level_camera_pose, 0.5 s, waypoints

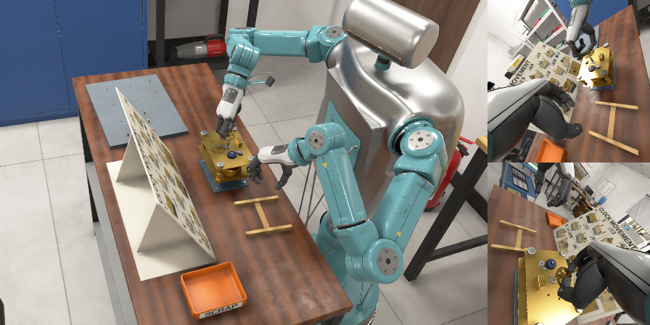R 61 896 1067, -1 100 -5, -38 -5 -92, 3, tips 18 33 107, 18 58 108, 7 44 67. L 168 861 865, 1 100 0, 92 -1 -39, 36, tips 15 -21 124, 24 -72 125, 6 -72 125. Base. Camera 1892, 8 68 73, 99 -12 0
R515724517499600495462495408003t500500500i500500500m500500500 L542715466501600500592499461036t500500500i500500500m500500500 B500500500

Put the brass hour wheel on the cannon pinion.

R516727515499600494462494408000t500501499i501497499 L542715466500600500592500461037
